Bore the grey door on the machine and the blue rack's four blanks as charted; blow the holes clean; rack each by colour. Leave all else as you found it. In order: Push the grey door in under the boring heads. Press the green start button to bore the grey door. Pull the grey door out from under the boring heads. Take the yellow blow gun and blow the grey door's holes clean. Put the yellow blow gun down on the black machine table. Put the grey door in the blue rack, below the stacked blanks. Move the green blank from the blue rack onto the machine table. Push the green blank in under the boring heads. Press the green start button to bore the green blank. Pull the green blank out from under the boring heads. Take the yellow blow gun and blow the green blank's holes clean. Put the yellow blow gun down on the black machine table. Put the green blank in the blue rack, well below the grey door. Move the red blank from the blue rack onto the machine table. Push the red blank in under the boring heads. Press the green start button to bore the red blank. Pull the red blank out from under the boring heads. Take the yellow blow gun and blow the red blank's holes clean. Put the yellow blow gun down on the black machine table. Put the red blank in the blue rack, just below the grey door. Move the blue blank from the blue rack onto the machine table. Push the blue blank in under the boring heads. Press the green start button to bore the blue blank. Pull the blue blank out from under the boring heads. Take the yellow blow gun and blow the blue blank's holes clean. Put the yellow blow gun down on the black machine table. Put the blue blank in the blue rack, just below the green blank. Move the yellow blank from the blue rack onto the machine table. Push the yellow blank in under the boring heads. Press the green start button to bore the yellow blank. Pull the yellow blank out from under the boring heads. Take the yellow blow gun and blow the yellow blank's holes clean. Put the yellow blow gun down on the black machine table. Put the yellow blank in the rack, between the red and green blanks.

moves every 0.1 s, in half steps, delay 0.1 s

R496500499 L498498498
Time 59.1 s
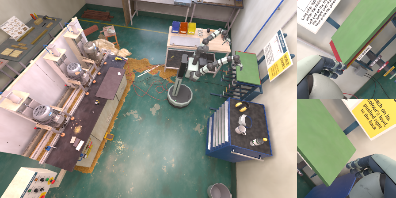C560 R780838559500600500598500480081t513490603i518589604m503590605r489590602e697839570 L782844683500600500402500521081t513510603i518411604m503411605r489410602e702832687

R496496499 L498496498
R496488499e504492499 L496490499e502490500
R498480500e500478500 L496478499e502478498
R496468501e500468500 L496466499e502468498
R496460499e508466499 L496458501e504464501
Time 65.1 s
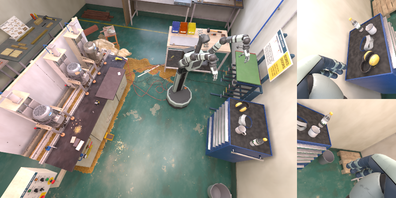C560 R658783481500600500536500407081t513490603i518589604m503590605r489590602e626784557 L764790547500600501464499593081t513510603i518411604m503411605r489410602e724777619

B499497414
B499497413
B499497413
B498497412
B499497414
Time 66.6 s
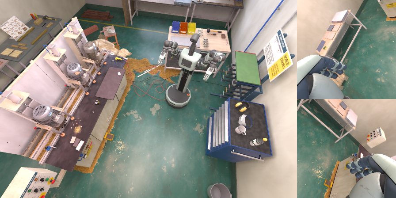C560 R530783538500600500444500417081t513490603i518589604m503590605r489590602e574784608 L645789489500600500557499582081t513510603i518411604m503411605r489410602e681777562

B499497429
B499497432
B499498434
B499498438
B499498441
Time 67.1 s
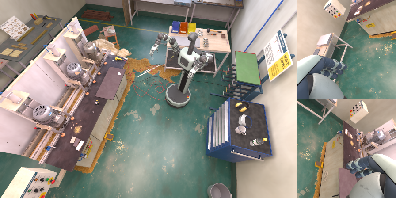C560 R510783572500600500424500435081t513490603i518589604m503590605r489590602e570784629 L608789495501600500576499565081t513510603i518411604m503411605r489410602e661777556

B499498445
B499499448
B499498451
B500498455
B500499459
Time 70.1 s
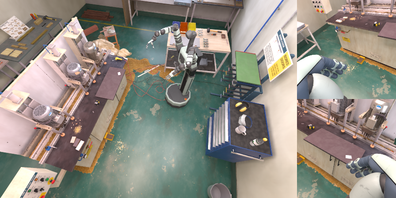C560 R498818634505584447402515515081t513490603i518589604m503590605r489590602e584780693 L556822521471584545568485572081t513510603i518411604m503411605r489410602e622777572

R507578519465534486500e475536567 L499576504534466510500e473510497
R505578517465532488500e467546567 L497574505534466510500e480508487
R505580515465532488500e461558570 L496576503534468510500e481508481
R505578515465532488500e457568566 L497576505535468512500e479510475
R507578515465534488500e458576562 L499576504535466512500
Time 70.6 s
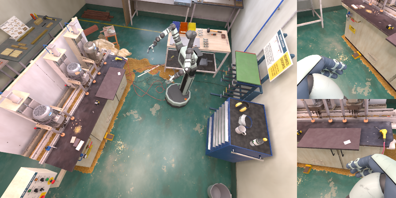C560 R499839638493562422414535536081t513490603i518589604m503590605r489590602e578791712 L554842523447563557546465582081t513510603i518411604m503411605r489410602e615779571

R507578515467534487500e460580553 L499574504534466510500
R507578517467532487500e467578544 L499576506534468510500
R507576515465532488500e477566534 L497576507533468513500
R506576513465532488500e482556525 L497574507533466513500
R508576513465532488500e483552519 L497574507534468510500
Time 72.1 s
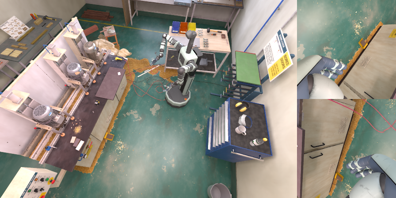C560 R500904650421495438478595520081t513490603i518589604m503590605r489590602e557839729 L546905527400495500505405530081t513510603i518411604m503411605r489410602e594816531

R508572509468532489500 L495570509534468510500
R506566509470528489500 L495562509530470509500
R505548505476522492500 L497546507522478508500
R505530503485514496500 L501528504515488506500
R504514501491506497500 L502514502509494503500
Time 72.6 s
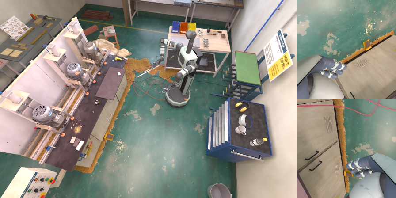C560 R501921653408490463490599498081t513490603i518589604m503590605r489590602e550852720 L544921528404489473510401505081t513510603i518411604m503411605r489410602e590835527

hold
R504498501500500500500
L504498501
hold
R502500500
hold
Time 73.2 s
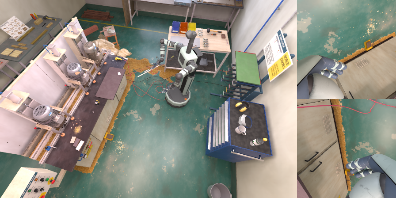C560 R501922653407490464491599496081t513490603i518589604m503590605r489590602e549853719 L544922528405490471510401503081t513510603i518411604m503411605r489410602e590837526

hold
L506498501
hold
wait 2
B501501499
B505503497
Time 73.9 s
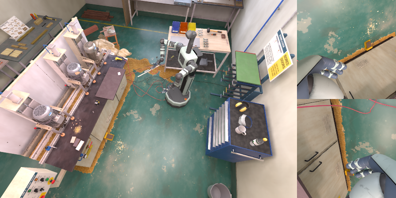C560 R501922653407490464491599496081t513490603i518589604m503590605r489590602e549853719 L544922528405490471510401503081t513510603i518411604m503411605r489410602e590837526

B510506494
B515509491
B520511488
B525514485
B530517482
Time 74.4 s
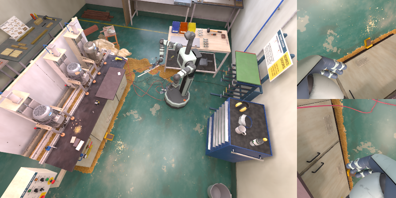C560 R497922652406490467491599496081t513490603i518589604m503590605r489590602e546853716 L537922526404490474510401503081t513510603i518411604m503411605r489410602e582837522

B533520479
B537522477
B542524474
B546526472
B548527471
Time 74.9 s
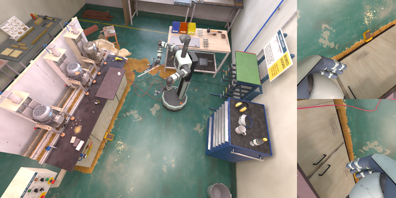C560 R484922647404490475490599497081t513490603i518589604m503590605r489590602e539853707 L514921518402489482510401502081t513510603i518411604m503411605r489410602e558837511

B551529469
B554530467
B556531466
B556531466
L502500500 B557532465
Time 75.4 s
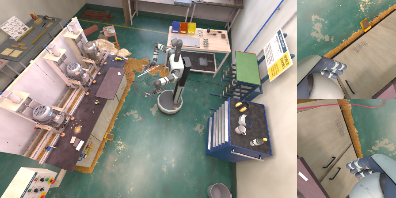C560 R464922643401490486490599498081t513490603i518589604m503590605r489590602e526853696 L478922511401489494511401501081t513510603i518411604m503411605r489410602e522837498

B558532465
B558533464
B558533464
B557532465
B557531466
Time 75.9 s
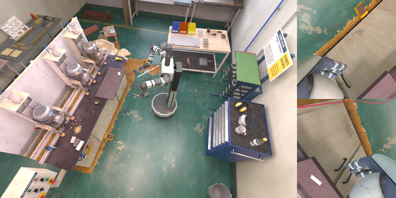C560 R442922640401490500490599500081t513490603i518589604m503590605r489590602e511853685 L438922508401490507510401499081t513510603i518411604m503411605r489410602e480837490

B555530467
B552529468
B548528470
B546526472
B544525473
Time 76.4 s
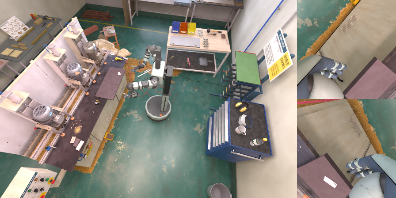C560 R419922641401490513490599501081t513490603i518589604m503590605r489590602e495853677 L397922511403490520510401498081t513510603i518411604m503411605r489410602e440837487

B539522476
B535520479
B531518481
B526515484
B521513486
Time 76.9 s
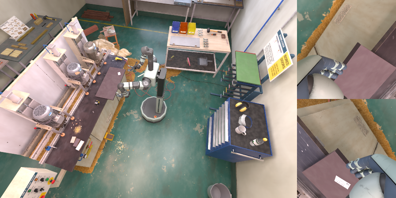C560 R406922644403490522490599502081t513490603i518589604m503590605r489590602e483853672 L372922516405490529510401497081t513510603i518411604m503411605r489410602e411837488

B516510490
B512507493
B507504496
hold
hold
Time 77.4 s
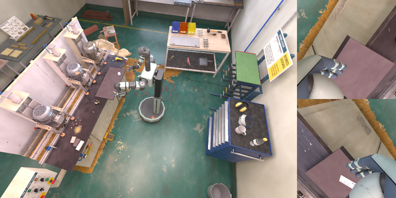C560 R401922645404490525490600502081t513490603i518589604m503590605r489590602e479853670 L364922518406490531510401497081t513510603i518411604m503411605r489410602e400837489

hold
hold
hold
R495506497499500494500 L500506498499500494500
R491512495498498488500 L500512500498498488500
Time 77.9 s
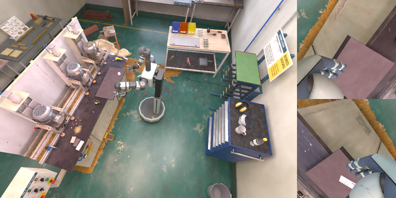C560 R401922645404490525490599502081t513490603i518589604m503590605r489590602e478853670 L364922518406490531510401497081t513510603i518411604m503411605r489410602e400837489

R485518494495498481500 L500518500495496481500e509470482
R479524495494498475500 L498524498492494475500e508470488
R475530498493498469500 L493528497491492469500e507478493
R471536497492498465500 L491534495490490465500
R469534499494500466500 L487532496490490467500
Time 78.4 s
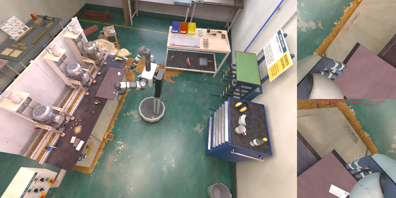C560 R396929643403510522509600497081t513490603i518589604m503590605r489590602e473849669 L363928518404510528490400502081t513510603i518411604m503410605r489410602e402830486

R471530499495500472500 L486530498492492475500e496506513
R476522500495500483500 L484522501495494485500e495512507
R478512502498500490500 L482512501496496490500e495512509
R475506506499500496500 L475506506e496514503
R469502509 L467502510500502500500e497520494
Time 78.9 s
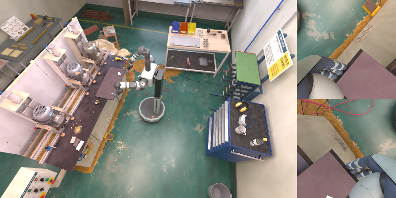C560 R387937644407531521530595493081t513490603i518589604m503590605r489590602e462847662 L358936518407532521469405507081t513510603i518411604m503410605r489410602e401831488

R460498513 L452498514e497518496
R452498514 L444500516e496514511
R448498517500502502500m500498501 L442500518500502500500m500503501
R450498517 L443498520m500503501
R452498516500502500500m500497501 L445498520
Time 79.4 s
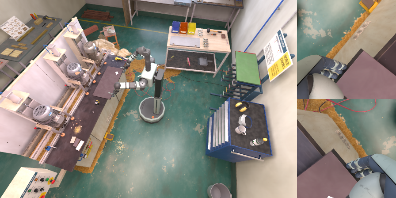C560 R375937648407531522530595493081t513490603i518590604m503591605r489590602e456848658 L344937523408532522469405507081t513510603i518410604m504409605r489410602e400835489

R452498516500502500500 L444498518500502502500m500503501
R450498517 L442498518
R452498516502502502500 L442498518m499504501
R452496516m501496500 L442498518500502502500
R452498516500502502500 L445500520
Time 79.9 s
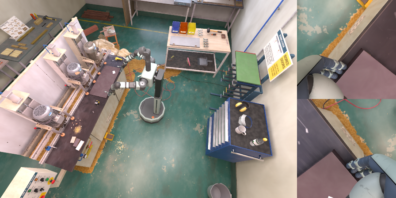C560 R362937652408531523530595492081t513490603i518589604m503591605r489590602e449851651 L329936528408532523469405508081t513510603i518410604m503409605r489410602e399840495

R458500513 L452500516m500505501
R466498512m500496501 L462500513e498534514
R473498509 L471500507
R477498506 L476498504
R479498506 L479500506
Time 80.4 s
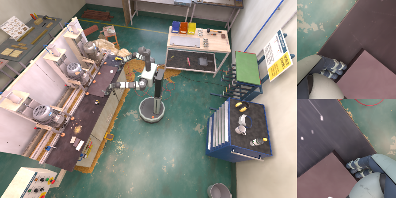C560 R353937655408531524530595492081t513490603i518589604m503590605r489590602e443856644 L319937531408532524469405508081t513510603i518411604m503410605r489410602e399847500

R481500505 L479500506
R488500502 L487500504
R487496504m500496502 L486498502
L486500502
Rm500494502
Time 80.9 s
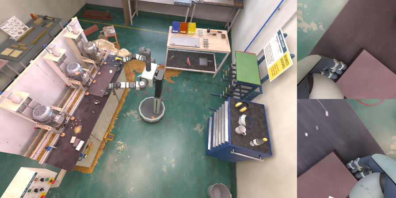C560 R350937656408532524531595492081t513490603i518590604m503592604r489590602e441858639 L316936532409533524468405508081t513510603i518410604m503409605r489410602e399851503

Rm500492502 Lm501506501
Ri500498501
Rm500491503 Lt500499500i500502500r500501500
R494500501 L494500501t500496501i500505501m500507501r500505500
R500498500m500490503 L502500498t500493501i500508501m500510501r500508500
R512496498m500491502 L513496496t500491501i500511501m500513501r500510500
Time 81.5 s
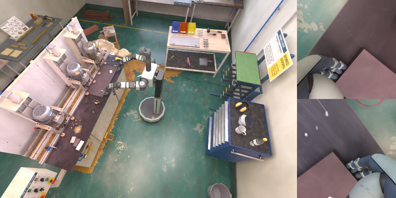C560 R350937656409533524532594492081t513490603i518589604m503591605r489590602e441858639 L316936532409533524468406509081t513509604i518411604m504409604r489412602e399851503

R525490494 L527490491501500506500t500489500i500512501m500514501r500510500
R542474487501498508500 L543474489503504508500t500489500i500507501m500513501r500510500
R558458482502496512500i500501500m500501499 L558458484504506511500t500496500i500506500m500505500r500505500
R565438477503492516500m500505498 L568440484505508515500t500496500i500505500m500505500r500504500
R567426474503490520500m500506498 L570428484507510519500t500497500
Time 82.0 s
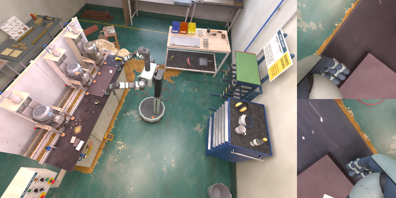C560 R357932654407528523527596493081t513490603i518588604m503583607r489590602e448850651 L323932530408527527474404507057t513495605i518425605m504426605r490426602e399841494

R566422472504488522500 L568424484507512519500t500491500i500503500r500502500
R564422471504488522500 L569424486507512519500t499500500i500501500
R560424473503488520500m500501500 L567426487507512519500t500501500
R557428476503488518500 L563430487507512517500e535460441
R543444480503490516500 L549446490504510513500e529472454
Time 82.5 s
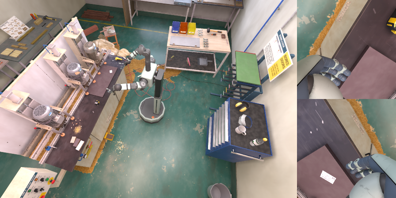C560 R374911646401508513508600498081t513489603i518588605m503589605r489590602e468839665 L342911526408509537492400503050t512491605i518429605m504429605r490429602e407824475

R528464487502494510500 L531464493504506510500e518486473
R513482494 L516482497e509496484
R504494497500500502500 L504496499500500502500e502500498
hold
hold
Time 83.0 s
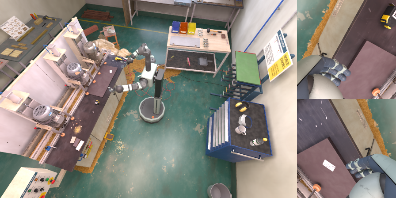C560 R381902643400501509501600500081t513489603i518588605m503590605r489590602e477837669 L350902525409500542499400500050t513492605i518429605m504429605r490429602e412820467

hold
hold
R504498497 L504498497
R504498497
R504498499 L502498500
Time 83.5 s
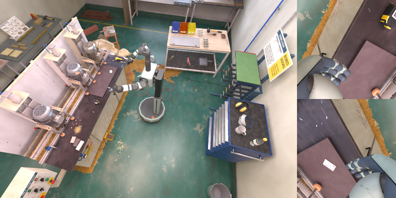C560 R381902643400500509500600500081t513489603i518588605m503590605r489590602e477837669 L350902525409500542500400500050t513492605i518429605m504429605r490429602e412820467

hold
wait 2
B500501500
B500505500
B500511500
B500516500
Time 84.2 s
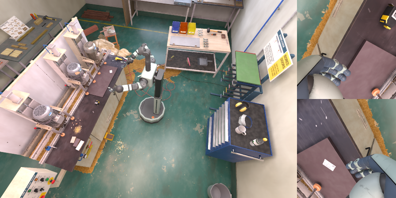C560 R381902643400500509500600500081t513489603i518588605m503590605r489590602e477837669 L350902524409500542500400500050t513492605i518429605m504429605r490429602e412820466

R501496492 B500520501
B501525501
B501530501
B501535501
B500538501
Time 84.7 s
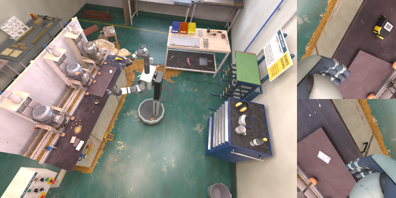C560 R377901631400500509500600500081t513489603i518588605m503590605r489590602e473837657 L346902512409500541500400500050t513492605i518429605m504429605r490429602e408820455

B501542501
B501546501
B501550502
B501553502
B501556502
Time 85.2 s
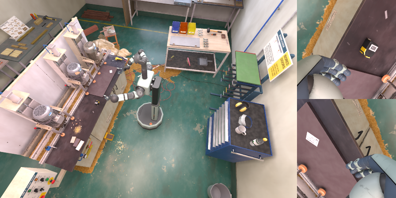C560 R370902608400500508500600500081t513489603i518588605m503590605r489590602e466837634 L339902489409500541500400500050t513492605i518429605m504429605r490429602e401820431

B501559501
B501563501
B501564502
B501566502
B501567502
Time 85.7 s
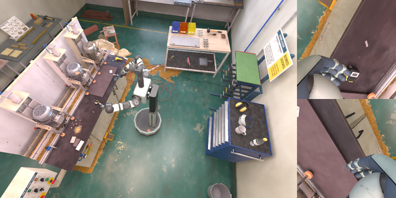C560 R361902579400500508500600500081t513489603i518588605m503590605r489590602e455837603 L330902460409500541500400500050t513492605i518429605m504429605r490429602e392820399

B501568502
B501569502
B501570502
B501571502
B502570502
